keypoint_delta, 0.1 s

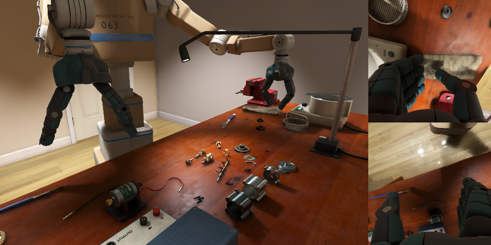R -233 206 541, 0 100 0, 87 0 48, 156, tips 0 -96 181, 43 93 184, 14 93 184, -14 93 184, -43 93 184. L 435 274 1070, 2 100 0, -89 2 46, 28, tips 0 28 180, 43 -25 184, 14 -25 184, -14 -25 184, -43 -25 184. Camera 1094, 0 33 94, 100 0 0

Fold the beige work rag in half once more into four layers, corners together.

R500500500500499500500500500 L484486512508502495515496491t500501500i500500500m500499500r500499500l500500500
